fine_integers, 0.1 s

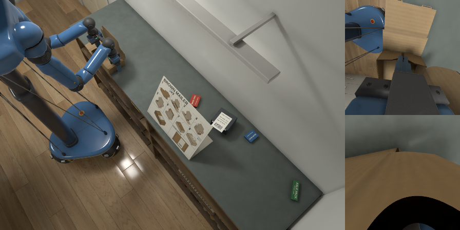R 450 -98 46, 0 0 -100, 4 -100 0, 80. L 442 115 57, 1 0 -100, 100 3 1, 2. Base. Camera 80 -1269 1574, 26 37 -89, 79 -61 -2
44966,-9782,4631,-31395,-665,34,8010,44238,11453,5727,21817,22505,64,212,0,0,0

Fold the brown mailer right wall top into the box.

44979,-9833,4803,-30959,-656,20,8009,44159,11429,5142,21836,22504,-24,700,7,1,0
